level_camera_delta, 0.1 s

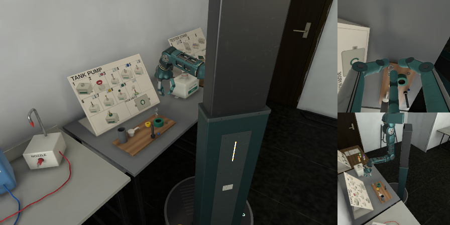R -41 567 1076, 0 100 -1, 54 -1 -84, 22, tips 0 -20 152, 17 10 151, -16 9 152. Base. Camera 692, -2 54 84, 100 3 0

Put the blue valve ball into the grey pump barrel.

R488510451500488500492t500502499i497498499m502499499 B500500500
